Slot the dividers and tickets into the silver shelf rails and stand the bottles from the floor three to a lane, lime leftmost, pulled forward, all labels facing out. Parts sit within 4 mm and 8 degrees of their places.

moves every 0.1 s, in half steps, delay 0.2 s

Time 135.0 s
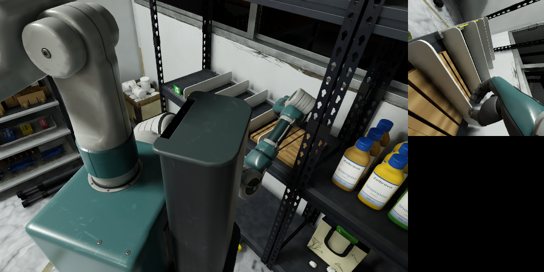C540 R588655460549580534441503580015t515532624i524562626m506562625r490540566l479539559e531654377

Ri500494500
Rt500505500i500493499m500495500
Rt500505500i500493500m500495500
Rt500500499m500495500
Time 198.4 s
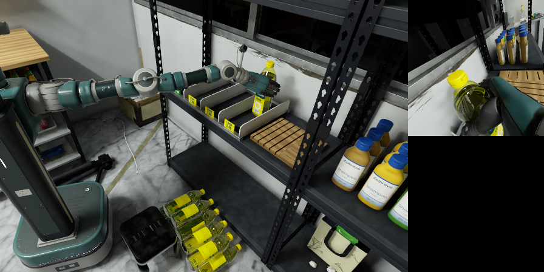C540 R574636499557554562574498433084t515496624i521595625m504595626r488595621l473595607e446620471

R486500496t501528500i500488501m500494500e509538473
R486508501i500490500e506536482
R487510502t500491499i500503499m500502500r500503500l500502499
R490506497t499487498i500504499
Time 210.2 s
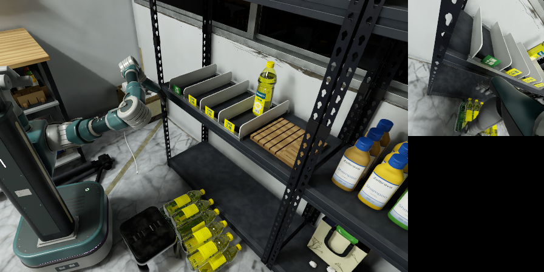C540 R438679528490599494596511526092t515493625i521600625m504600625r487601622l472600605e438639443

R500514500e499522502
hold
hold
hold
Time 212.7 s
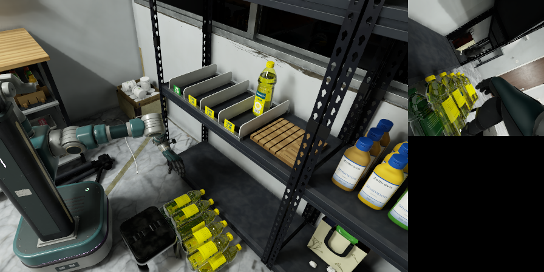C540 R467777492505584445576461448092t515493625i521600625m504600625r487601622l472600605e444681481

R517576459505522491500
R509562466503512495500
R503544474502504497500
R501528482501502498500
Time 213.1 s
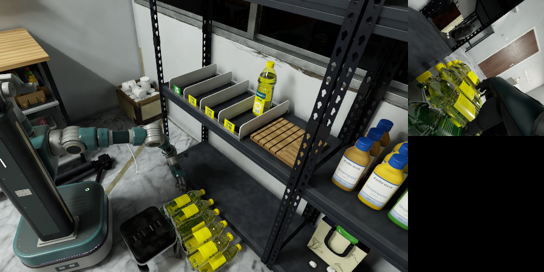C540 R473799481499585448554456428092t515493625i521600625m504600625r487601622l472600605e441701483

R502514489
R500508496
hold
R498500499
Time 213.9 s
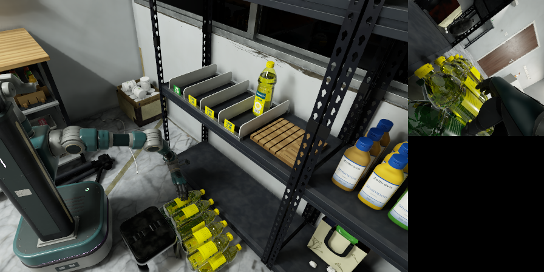C540 R473805478499586448552456427092t515493625i521600625m504600625r487601622l472600605e440705483

R503542479
R504530481t500503500m500499500r500495500l500496502
R502516489t501515501i500492501m500496500r500494500l500496502
R498506496501500498500t500503500i500496500m500495500r500496500l500487503
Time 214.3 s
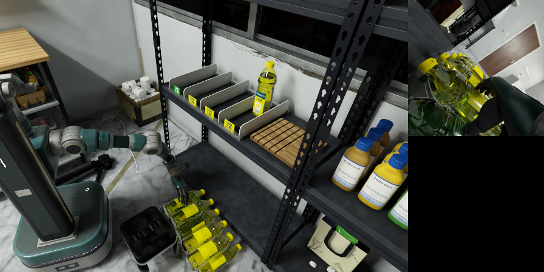C540 R474812474501586449553456428084t515497625i521596625m504597625r487597622l472597606e439711482

Rt500505499i500492500m500490500r500499500l500491502
Rt500505499i500503500m500488500l500493501
Rt500508500m500501500l500495500
Rt500502500i500498500m500499500r500499500l500500501
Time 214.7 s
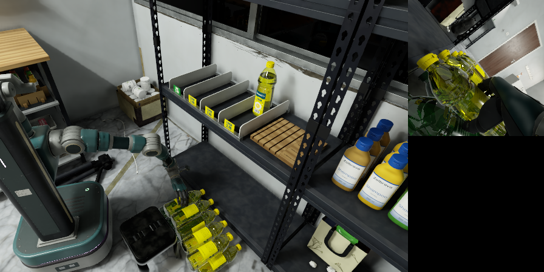C540 R474814473502586449553456428071t515505625i521591626m504591626r487593621l472585609e438712482

Rt500516499i500488500m500494499r500497500l500505500
R499498502t501530496i499481500m500487499r500495500
Rt502537493i499479499m500485498r500493500l501500500
Rr500493500l500499500
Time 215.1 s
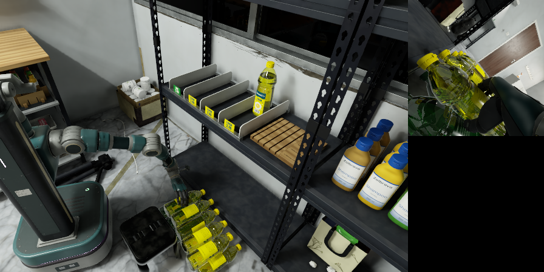C540 R474814473501586449553456428068t516509625i521591626m504592625r487593621l472587610e438712482

Rt502537491i500478498m500484498r501493500
R500494500
R502476504t501537491r500493500l500499500
R508454507
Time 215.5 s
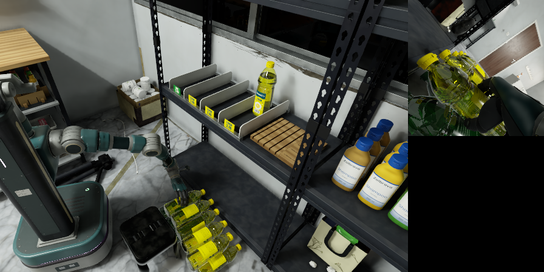C540 R474814473501586449553456428064t516510625i521589626m504590625r487591621l473586610e438712482

R517424510t500539491i499481499m500488499
R523400511500500496500
R525388496502500485500
R524392475507498472500
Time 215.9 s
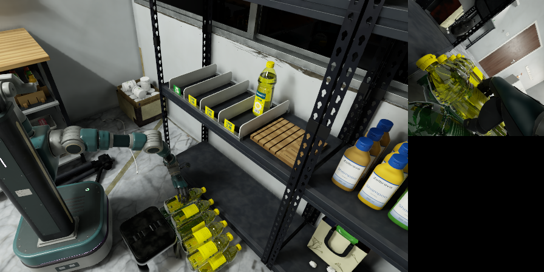C540 R475806475501586449553456427064t517509625i521587626m504588625r487589621l473585610e441704482

R520410454512498460500
R516428440514498453500
R511442434513496450500
R509448433514496448500
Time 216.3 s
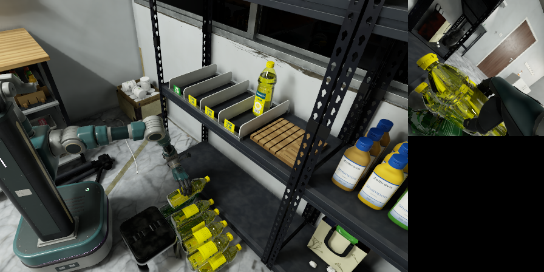C540 R482784469522586455543450425064t517509625i521587626m504588626r487589621l473585610e444678480

R508452435514498448500
R506452434514498448500t499540491r501495500
R501454436515498451500
R496456435517498452500
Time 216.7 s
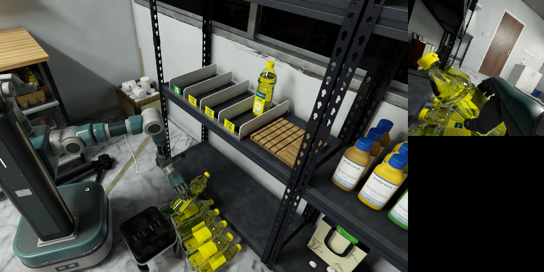C540 R485773455555576465525445421064t516509625i520587626m504588626r487589621l473585610e444673480

R486458436519496456500
R476458437520496458500
R465458440523496460500t504539491m501488498
R455460442525496466500
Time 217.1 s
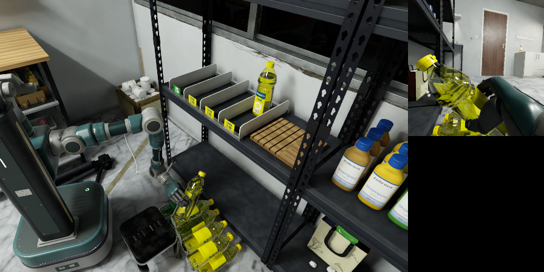C540 R485766443577559474511449415064t513509625i520587626m504588626r487589621l473585610e444673480

R441464447528494472500
R429466451529492478500
R417470456531490483500t506540491i501483499
R411474462530490488500
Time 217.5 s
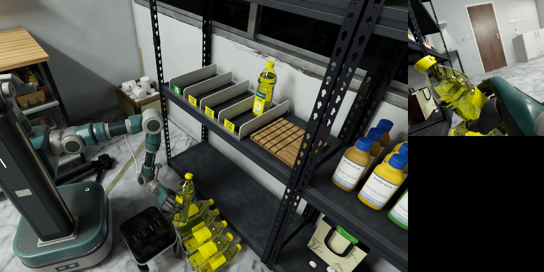C540 R474757430591540489503466406064t512508624i520587626m504588626r487590621l473585610e444674480

R411482466531490490500
R419492469528490491500
R430506473523492493500t507540491m500488498r500494500
R443516478518494492500
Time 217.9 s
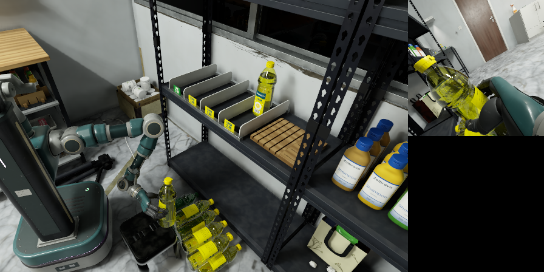C540 R457753424594533503508485401064t512509624i521587626m504588626r487590621l473585610e445680479

R463524488512496495500
R481526493506498497500e494546494
R494516499t507539491
hold
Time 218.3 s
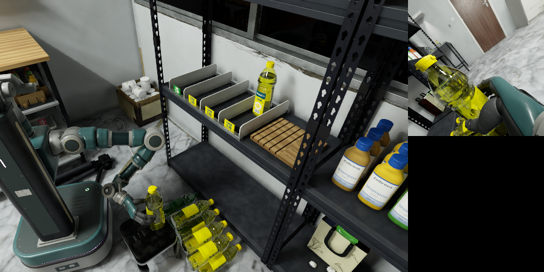C540 R445757419595528513513499401064t513509624i521587626m503589625r487590621l473585610e444698474

hold
R498494499
hold
hold
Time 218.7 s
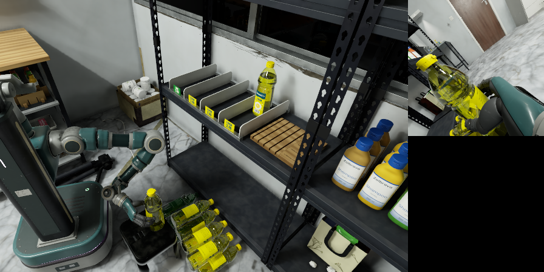C540 R445759419595527513513500401064t514509624i521588626m503589625r487590621l473585610e444699475

R494500506501500498500
R493506512
R492512514501500498500t507539491i500481498
R493514512502500497500
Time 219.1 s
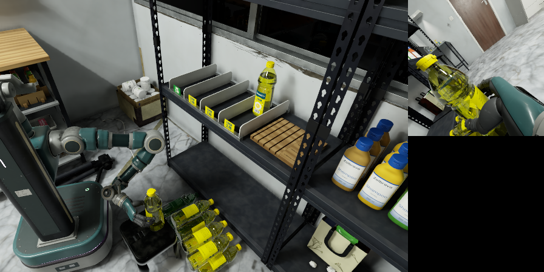C540 R444759420595527513513500401064t514509624i521588626m503589625r487590621l473585610e444700475

R493514508
R496510502
R498506499
R500508500t504530495i500486500m501491499r500496500
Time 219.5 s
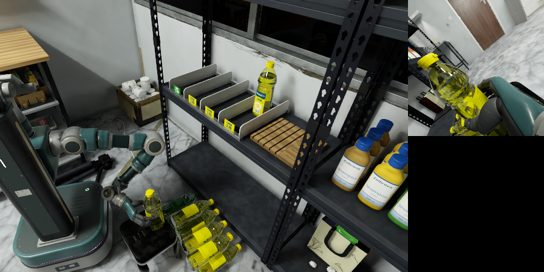C540 R443762422596526513513501401064t515509625i520588625m503589625r487589621l473585610e443702475

Rt501510500i500495500m500497500r500499500
Rt499500500i500501500m500501500r500501500
Rt499499500i500501500m500501500r500502500l500502500
R498500499t500500499i500502500m500502500r500502500
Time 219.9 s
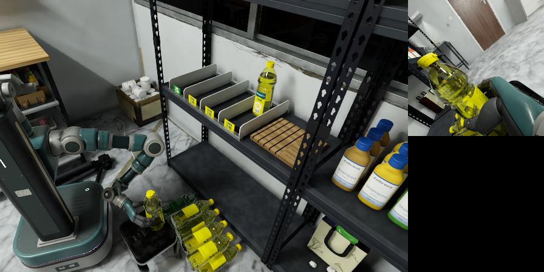C540 R443764422596525513513501401066t516507625i520588625m503589625r487589621l473585610e443703474

Rt501501500i500503500m500503500r500503500l501500500
Rt501497500i500506500m500506500r500506500l500504499
Rt501490500i500509500m500510500r500509500l500509497
Rm500507500r501506500l499508497
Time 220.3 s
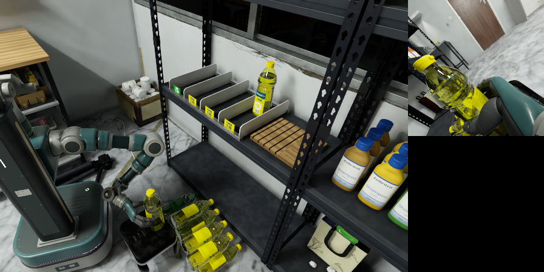C540 R443764422596525513513501401072t515503624i520590625m503591625r487592621l473587610e443704474

Rt500497500i501502500m501502500r501501500
Rt499502500i501497500m501497500r501497500l499502499
Rt499503500m500496500r500497500
Rt500502500i500498500m500497500
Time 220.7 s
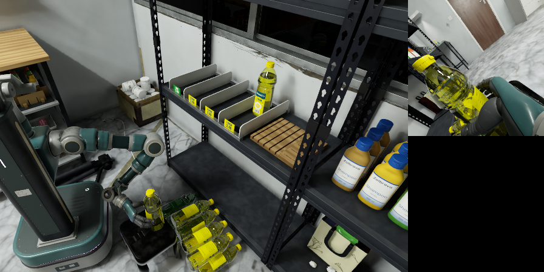C540 R443764422596525513513501401088t516495624i521598626m504599625r488599621l473593608e443704474

Rt500501500
R498498499t500497500i500503500m500503500r500503500l499506498
R489496498499508502500t500492499i500508499m500509500r500508500l499509496
R483492497498518503500t500491499i500509499m500510500r500509500l500510495
R483486502499530506500l500506497
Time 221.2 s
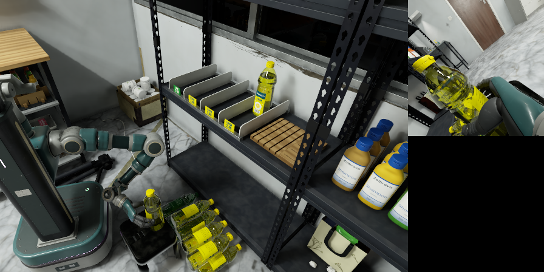C540 R442764422596526511511501401090t515494624i521600625m504599626r487600621l472599605e443703475

R486484508500538507500r500503500
R492482514502546508500
R499480518501552510500
R502480520501558510500
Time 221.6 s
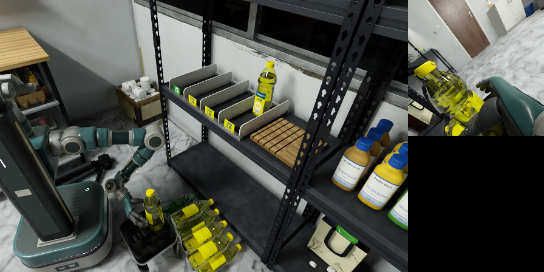C540 R439761422594531485484501401096t515488623i521605624m504606626r487607621l472604602e445689478

R507482520505560507500
R510482518506560506500
R513482517506558506500
R516484516504558505500e491440483
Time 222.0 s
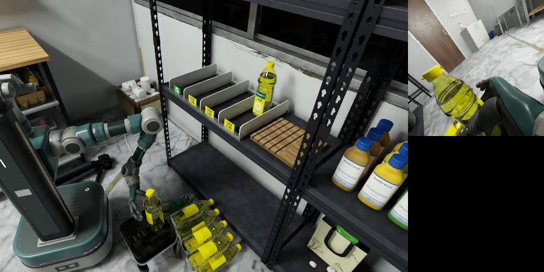C540 R440757425576538448443501418096t515488623i521605624m504606625r487607621l472605602e443667479

R517484515504560505500e494456478
R515486514504560505500e497472482
R517490510505560503500e500488484
R518492508503560502500e504502486
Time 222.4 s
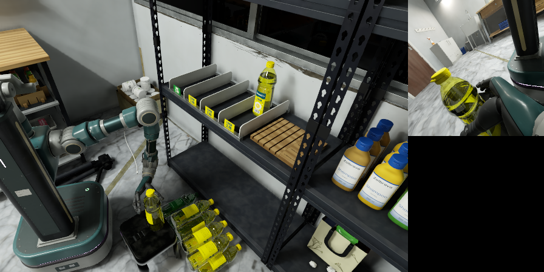C540 R442754427545543422413501450096t515488623i521605624m504606625r487607621l472605602e442656475

R519494507503560502500e507514488
R520498502502560501500
R519500499503560499500
R518500497501560498500
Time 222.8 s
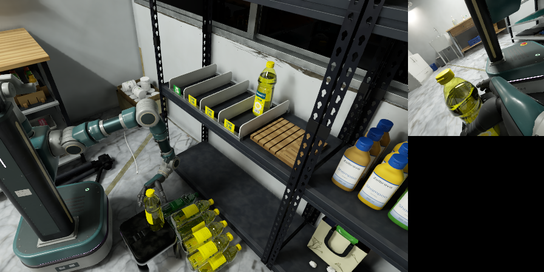C540 R445753428511546412401500488096t515488623i521605624m504606625r487607621l472605602e442656472

R517498494500558500500
R517500494500554500500
R515500495500548500500
R510500494501536498500
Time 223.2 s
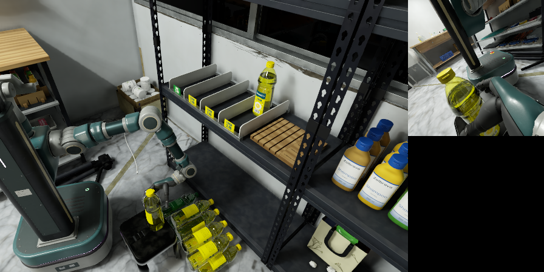C540 R448753427472546416405500532096t515488623i521605624m504606625r487607621l472605602e444665472

R505500496501524498500e500540516
hold
R499500497
R500500500500500500500
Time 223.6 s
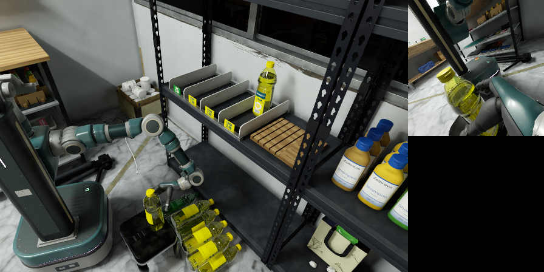C540 R449753426452547426416500554096t515488623i521605624m504606625r487607621l472605602e445675475

hold
R496498500t500502501i500495501m500498500r500497500l500498501
R490498494t500508501i500493501m500492500r500495500l500494503
R486496487t500506502i500493501m500490500r500495500l500493504
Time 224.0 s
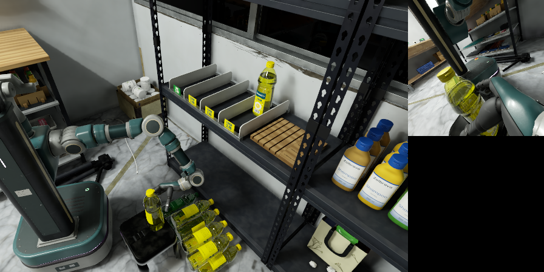C540 R449753426452547426416500554096t515488623i521605624m504606625r487607621l472604602e445676475

R486496487t500506501i500496500m500495500r500495500
R488498488t500506500i500495500m500495500r500492500l500495502
Rt500508499i500491500m500491500r500488500l501492503
R497498498t500509499i500489500m500488500r500488500l500492503
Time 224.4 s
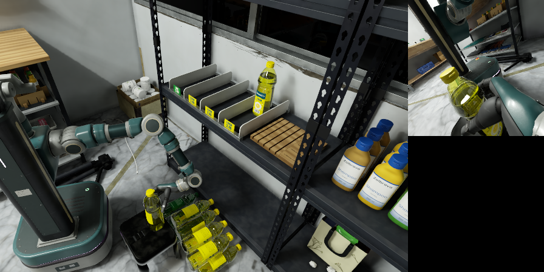C540 R447753424452547426416500554084t515497625i521595626m504597625r487598621l472596606e445674475

Rt500510500i500489500m500488500r500488500l500490502
Rt500512500i500502500m500501500r500489500
Rt500507500i500499500m500500499r500497500l500498500
Rt501521499i499489500m500494499r500498500
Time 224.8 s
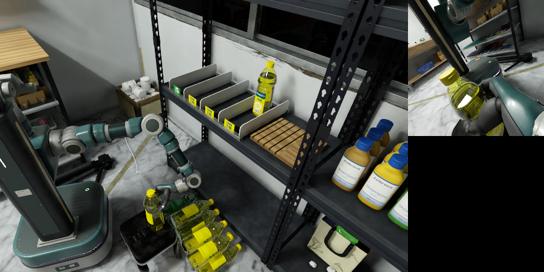C540 R446753423452547426416500554066t515506624i521587626m504588626r487584622l473584610e445674475

Rt502533494i499479498m500487498r501495500
Rt502537493i499478498m500487499
Rt502538491i500476497m500485498r501494499l500499500
R499494502r500494499l500496500
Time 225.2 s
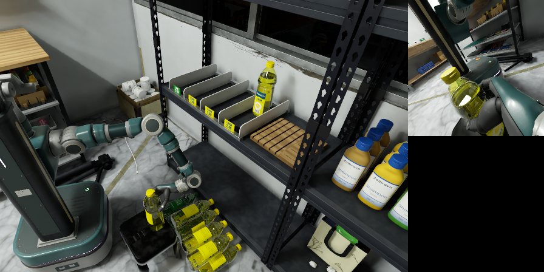C540 R446753423452547426416500554061t515510625i521586626m504587625r488584622l472586609e445674475

R499466502e497480505
R501438505t502538491r500494500e491454507
R510424522498486499500e487426499
R520434549499470502500t507538491e484426500
R528470572499454502500
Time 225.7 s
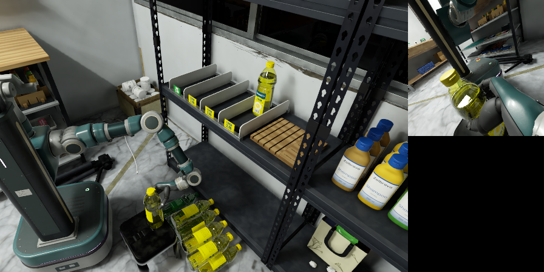C540 R447745424453547425415500553061t512510624i521585626m503586625r487584621l472582609e444664475

R534508585500444500500
R534530585500438500500
R532532579500436500500
R530532575500436500500
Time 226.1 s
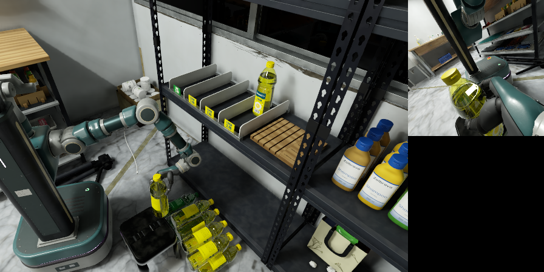C540 R453741437478547414403500524060t514510625i521585626m503586625r487583622l472582609e441657477

R529532573500436500500t505537492i500479497m501488498
R528532567500436500500
R527532565500436500500t505536492i500480497
R527530565500436500500
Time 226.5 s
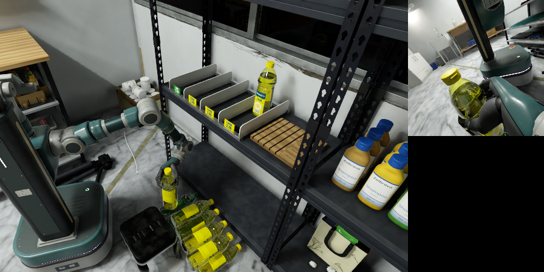C540 R464750456526547416404500471061t514510625i521585625m503586625r487583622l472582609e442663480

R525530564500436500500t505535493i500481498
R524524563500436500500
R518516564500436500500t505534493
R512508567500436500500
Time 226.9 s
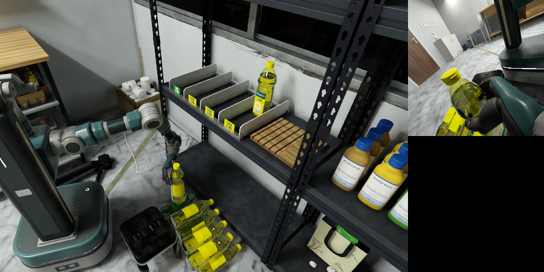C540 R471758470562547437429500430061t514510625i520585625m503586625r487583622l472582609e443670482

R505500570500436500500
R499488573500436500500
R491476576500436500500
R481462579500436500500
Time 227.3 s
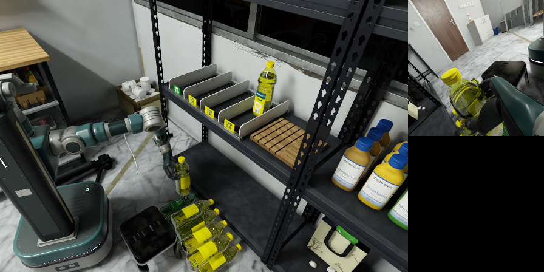C540 R475760487584547473469500405061t514510625i520585625m503586625r487583622l472582609e443672482

R470448582501436498500
R459434582501440498500e494464494
R454426579500444500500e492456493
R448420574500450500500e488448497
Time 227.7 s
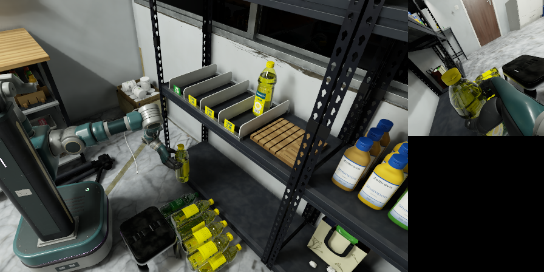C540 R470752506587547515517500401061t514510625i520585625m503586625r487583622l472582609e442666482

R443414569500456500500
R442414563502460501500
R441410561503462499500
R436410558501464498500
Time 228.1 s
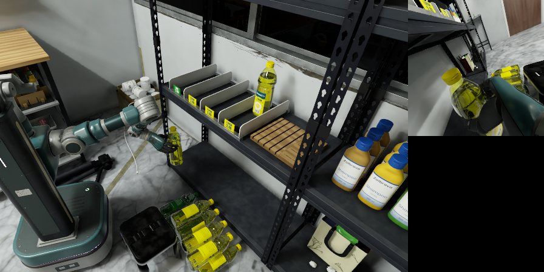C540 R460737522578548541547499412061t514510625i520585625m503586625r487583622l472582609e440657482

R435408555501468498500e469434498
R436408550502470501500e461430496
R434406549500470500500e467440485
R432406548500470500500e475452479
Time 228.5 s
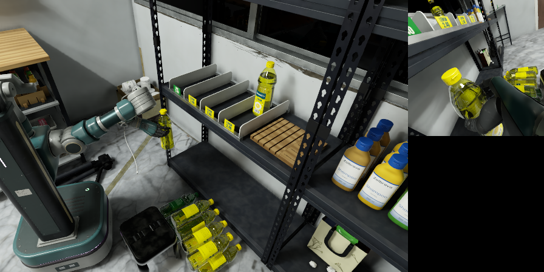C540 R447719536564547561569500427061t514510625i520585625m503586625r487583622l472582609e435644480

R433404547502472501500e476460477
R433404544503472499500t506535493e477462475
R434404542503472499500e477466475
R432402541502474501500e482470476
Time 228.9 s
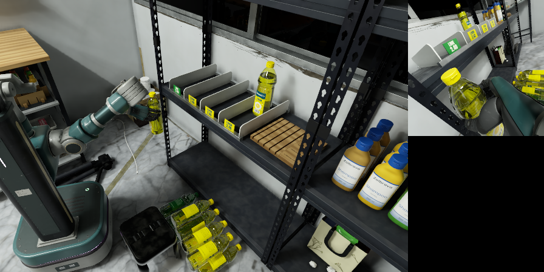C540 R430697549547548574584500446061t514510625i520585625m503586625r487583622l472582609e427631475

R433400540502474501500e492484479
R437396537503474499500e493488480
R440394535503474499500e489482480
R442390531502472501500e488484477
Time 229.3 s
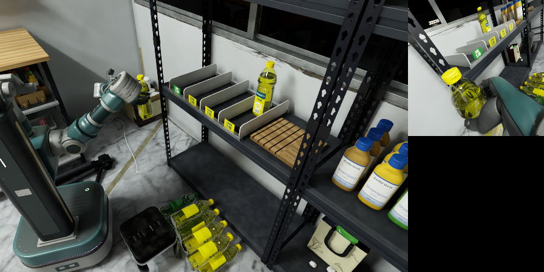C540 R417679557534548581592500461061t515510625i520585625m503586625r487582622l472582609e425626472

R445388526500472500500e498494480
R452384518503474499500e501498482
R460380509503476499500t503535493i500480498m501489499e513512489
R477376491502478501500e520518482
